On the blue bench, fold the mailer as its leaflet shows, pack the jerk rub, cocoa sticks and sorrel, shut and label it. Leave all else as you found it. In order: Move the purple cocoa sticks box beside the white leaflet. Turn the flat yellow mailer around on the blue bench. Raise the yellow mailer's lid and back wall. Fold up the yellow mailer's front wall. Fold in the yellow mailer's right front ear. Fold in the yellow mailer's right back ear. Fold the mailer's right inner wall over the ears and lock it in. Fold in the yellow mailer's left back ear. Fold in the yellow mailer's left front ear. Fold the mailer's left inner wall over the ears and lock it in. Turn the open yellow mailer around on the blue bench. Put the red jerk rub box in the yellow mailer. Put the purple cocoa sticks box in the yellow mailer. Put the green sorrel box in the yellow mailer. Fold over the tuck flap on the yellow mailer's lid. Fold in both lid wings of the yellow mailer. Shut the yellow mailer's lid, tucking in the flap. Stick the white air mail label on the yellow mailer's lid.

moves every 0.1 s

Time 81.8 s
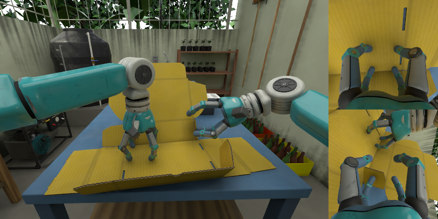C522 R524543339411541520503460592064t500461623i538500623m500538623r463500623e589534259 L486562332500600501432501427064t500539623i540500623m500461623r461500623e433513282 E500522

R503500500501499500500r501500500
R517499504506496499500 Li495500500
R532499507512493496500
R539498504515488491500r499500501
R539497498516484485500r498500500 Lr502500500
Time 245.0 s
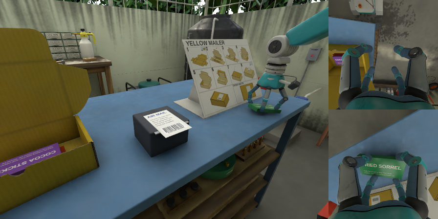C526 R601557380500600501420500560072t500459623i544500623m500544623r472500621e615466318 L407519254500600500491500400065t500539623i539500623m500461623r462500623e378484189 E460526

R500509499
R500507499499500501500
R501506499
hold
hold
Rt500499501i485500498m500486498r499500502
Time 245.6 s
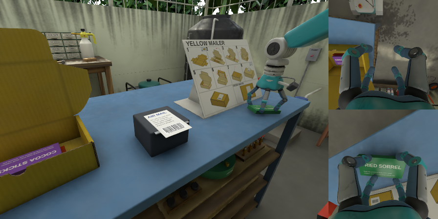C526 R601557380502600500420501560072t500459622i544500623m500544623r472500620e614467319 L407519254500600500491500400065t500539623i539500623m500461623r462500623e378484190 E460526

Rt500494502i493500500m500494500r491500504
Rt500484502i509500501m500509501r475500505
Rt500478501i519500500m500520500r465500503
Rt500482499i524500499m500523499r463500501
Rt500490499i516500499r460500498
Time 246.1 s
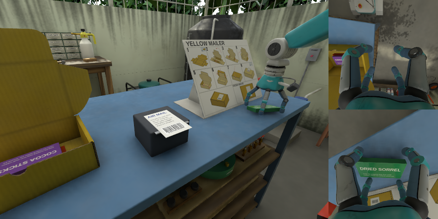C526 R601559380500600500420500560111t500437624i561500624m500561624r443500625e615467319 L407519254500600500491500400065t500539623i539500623m500461623r462500623e378484190 E460526

Ri506500499m500506499r477500496
Rr495500499
Rr504500501
Rr506500501
hold
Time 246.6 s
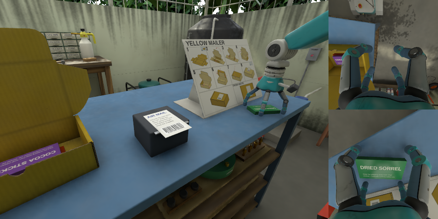C526 R601559380500600500420500560117t500435623i564500623m500565623r434500623e614468319 L407519254500600500491500400065t500539623i539500623m500461623r462500623e378484189 E460526

hold
hold
R500499500t500508500i492500500m500492500r509500500
R500501500t500511500i489500500m500488500r513500500
Rt500510500i489500500m500488500r513500500
R500501499500500499500t500507500i489500500m500488500r512500500
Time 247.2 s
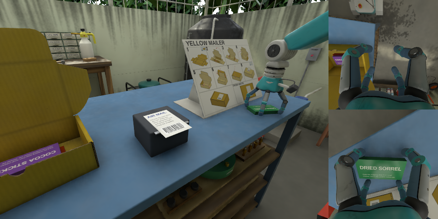C526 R601559380500600500420500560097t500445623i555500623m500555623r446500623e614468319 L407519254500600500491500400065t500539623i539500623m500461623r462500623e378484189 E460526

Rt500505500i489500500m500488500r513500500
Rt500505500i489500500m500488500r512500500
Rt500506500i489500500m500488500r512500500
Rt500508500i501500500m500501500r502500500
Rt500499500i496500500m500497500r503500500
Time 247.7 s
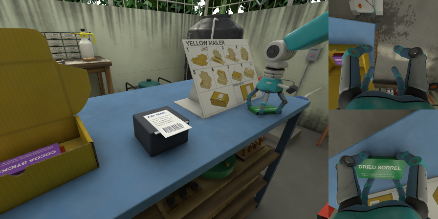C526 R601560380501600500420501560081t500451623i547500624m500545623r458500623e614468319 L407519254500600500491500400065t500539623i539500623m500461623r462500623e378484190 E460526

Rt500502500i490500499m500490499r508500499
Rt500506499i484500497m500483497r514500497
Rm500485498
Rt500507500i485500498
Rr512500498
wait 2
R501489499
R501478499
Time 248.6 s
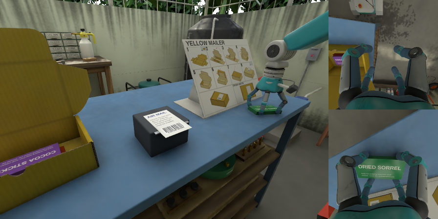C526 R601560380501600500420501560079t500451623i545500623m500543623r460500623e614467319 L407519254500600500491500400065t500539623i539500623m500461623r462500623e378484189 E460526

R500465500
R499457500
R497453498
R492455494
R479469486
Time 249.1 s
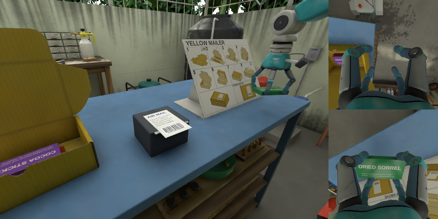C526 R600539379501600500420500560079t500451623i545500623m500543623r460500623e616454314 L407519254500600500491500400065t500539623i539500623m500461623r462500623e378484189 E460526

R465485479m501487498
R457495475m501487498
R455498474m501486498
R454498473501500501500m502486498
R454499472m502487498
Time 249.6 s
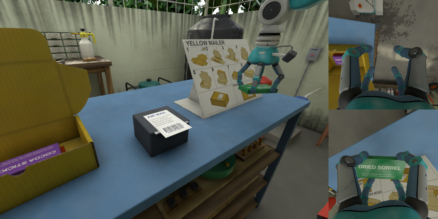C526 R577533366501600500420500560079t500451623i545500623m500543623r460500623e616450312 L407519254500600500491500400065t500539623i539500623m500461623r462500623e378484190 E460526

R454499472m502487498
R453498472m502487498
R453498473i486499498m502486498r512499498
R453498473i486499498m502486498r512499498
R453499474500499500500i486499498m502487498r512499498e483522520
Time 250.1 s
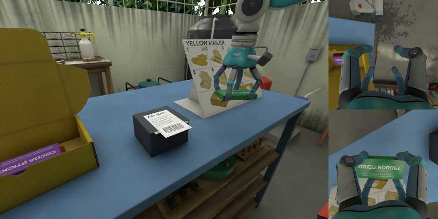C526 R551533351501600500420500560079t500451623i545500623m500543623r460500623e613458319 L407519254500600500491500400065t500539623i539500623m500461623r462500623e378484190 E460526

R453499475500498501500i486499498m502487498r512499498
R452499477500497501500i486499498m502487498r512499498
R452500478499496500500i486499498m502486498r512499498
R450500479500495500500i486499498m502486498r512499498
R450500480500494500500i486499498m503487498r512499498
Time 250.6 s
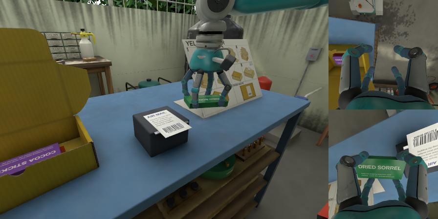C526 R525533339500600500416500555079t500451623i545500623m500543623r460500623e597473331 L407519254500600500491500400065t500539623i539500623m500461623r462500623e378484189 E460526

R450500481500493501500i486499498m503487498r512499498
R450500482500493501500i486499498m503487498r512499498
R450500482500493500500i486499498m503487498r512499498
R449500481500493500500i486499498m503487498r511499498
R450500481500493500500i485499498m503487498r511499498
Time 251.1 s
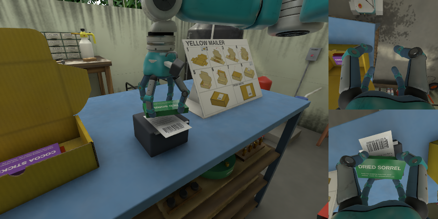C526 R497534329501600500410500543079t500451623i545500623m500543623r460500623e569484338 L407519254500600500491500400065t500539623i539500623m500461623r462500623e378484189 E460526

R450500482500493501500i485499498m503487498r511499498
R450500482500493501500i486499498m503487498r511499498
R450499481500493500500i486499498m503487498r511499498e447501493
R450499481500493500500i486499498m503487498r511499498
R450500482500493501500i485499498m503487498r511499498
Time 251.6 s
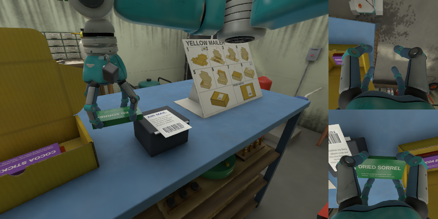C526 R473535320501600500405501532079t500451623i545500623m500543623r460500623e540486335 L407519254500600500491500400065t500539623i539500623m500461623r462500623e378484189 E460526

R450500482501493501500i485499498m503487498r511499498
R450499481501492500500i486499498m503487498r511499498
R450499481500492500500i486499498m503487498r511499498
R450500482500493501500i486499498m503487498r511499498
R450500482500493501500i485499498m503487498r511499498
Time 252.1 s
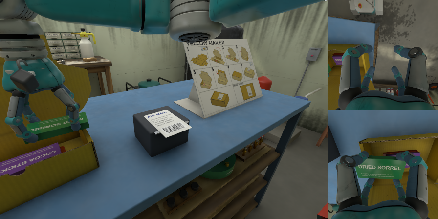C526 R445535310501600500402501519079t500451623i545500623m500543623r460500623e514485322 L407519254500600500491500400065t500539623i539500623m500461623r462500623e378484190 E460526

R454499483500494501500i485499498m503487498r511499498
R472499489501496500500i486499499m503487498r511499499
R491498496i486499499m503487498r511499499
R500498500500500501500i485499498m503487498r511499498
Ri485499498m503487498r511499498
